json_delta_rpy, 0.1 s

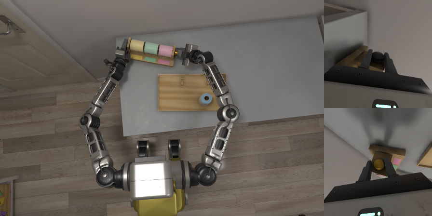R 694 -140 870, 48 55 -69, -87 20 -45, 35. L 763 157 869, 95 -23 -23, 22 -5 97, 33. Base. Camera 210 -36 1905, 16 0 -99, -3 -100 -1

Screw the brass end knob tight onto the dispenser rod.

{"right": {"position": {"x": 0.2, "y": 0.3, "z": -1.0}, "rotation": {"roll": -1.8, "pitch": -6.2, "yaw": -0.2}, "grip": 0.38}, "left": {"position": {"x": -0.1, "y": 0.5, "z": -0.3}, "rotation": {"roll": 1.8, "pitch": 5.8, "yaw": 0.5}, "grip": 0.00}}
